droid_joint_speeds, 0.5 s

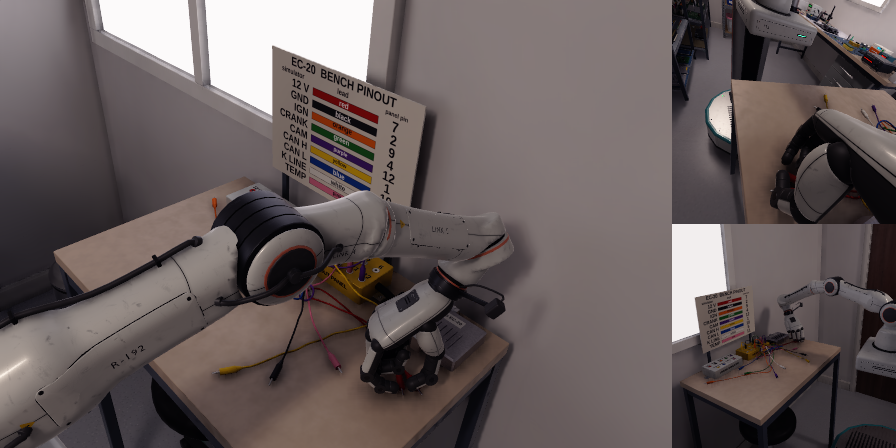R joints 13 69 47 -133 -120 75, 642 -148 11, -8 -23 -97, -73 68 -10, 1, tips 24 50 154, 26 84 156, 9 61 105, -14 57 94, -31 55 85. Torso joints 582. Base. Camera 66 -432 778, 65 51 -57, 65 -76 6

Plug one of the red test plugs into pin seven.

[0.01, 0.04, -0.02, 0.00, 0.02, -0.01, 0.99, 0.000, 0.000, 0.000, 0.000, 0.000, 0.000, 0.000, 0.000, 0.000, 0.000, 0.000, 0.000, 0.000, 0.000, 0.000, 0.000, 0.000, 0.000, 0.000]
